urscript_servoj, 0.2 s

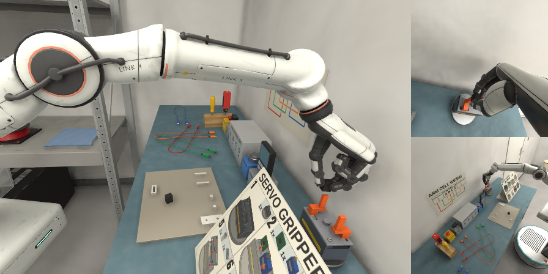R joints -22 54 43 -40 60 24, 871 265 200, 1 -1 -100, 99 -16 1, 12, tips 22 48 177, 34 84 178, 9 79 176, -14 61 80, -31 59 73. Torso joints 573. Base. Camera 582 -182 518, -7 90 -44, 100 9 4
servoj([-0.3764, 0.9505, 0.7530, -0.6976, 1.0529, 0.4253])
rq_move(232)
set_thumb([0.022, 0.048, 0.177])
set_index([0.034, 0.084, 0.178])
set_middle([0.009, 0.079, 0.176])
set_ring([-0.014, 0.061, 0.080])
set_little([-0.031, 0.059, 0.073])
set_torso([0.573])
set_base([0.000, 0.000, 0.0000])

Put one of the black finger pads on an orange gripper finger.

servoj([-0.3763, 0.9665, 0.7441, -0.7082, 1.0392, 0.4433])
rq_move(255)
set_thumb([0.024, 0.058, 0.175])
set_index([0.032, 0.075, 0.175])
set_ring([-0.014, 0.062, 0.079])
set_little([-0.030, 0.059, 0.073])
set_base([0.000, 0.000, -0.0001])
